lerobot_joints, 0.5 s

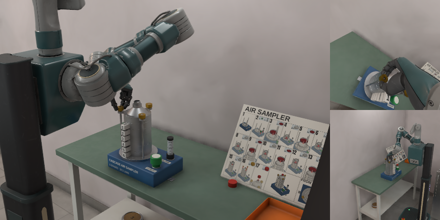R joints 115 17 -113 134 -114 85 -50, 388 28 260, 1 2 -100, 99 -17 0, 19, tips 17 31 123, 24 64 124, 6 66 124, -9 41 57, -21 41 51. Torso joints 724. Base. Camera -692 -896 772, 78 51 -35, 55 -84 -1
{"j1.pos": 115.2, "j2.pos": 16.8, "j3.pos": -112.8, "j4.pos": 134.5, "j5.pos": -113.9, "j6.pos": 84.5, "j7.pos": -49.7, "grip.pos": 19, "thumb_x.pos": 16.7, "thumb_y.pos": 31.0, "thumb_z.pos": 123.3, "index_x.pos": 23.8, "index_y.pos": 63.8, "index_z.pos": 124.3, "middle_x.pos": 6.5, "middle_y.pos": 65.6, "middle_z.pos": 124.2, "ring_x.pos": -9.5, "ring_y.pos": 40.8, "ring_z.pos": 56.8, "little_x.pos": -21.5, "little_y.pos": 41.2, "little_z.pos": 51.5, "t1.pos": 723.6, "forward.pos": 0.0, "left.pos": 0.0, "turn_left.pos": 0.0}

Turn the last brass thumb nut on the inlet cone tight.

{"j1.pos": 110.5, "j2.pos": 4.5, "j3.pos": -109.0, "j4.pos": 113.4, "j5.pos": -82.2, "j6.pos": 103.4, "j7.pos": -7.9, "grip.pos": 4, "thumb_x.pos": 16.6, "thumb_y.pos": 56.1, "thumb_z.pos": 113.3, "index_x.pos": 21.7, "index_y.pos": 53.7, "index_z.pos": 121.2, "middle_x.pos": 5.3, "middle_y.pos": 52.7, "middle_z.pos": 119.3, "ring_x.pos": -10.6, "ring_y.pos": 43.0, "ring_z.pos": 55.6, "little_x.pos": -21.4, "little_y.pos": 42.1, "little_z.pos": 50.9, "t1.pos": 723.3, "forward.pos": 0.0, "left.pos": -0.1, "turn_left.pos": 0.0}
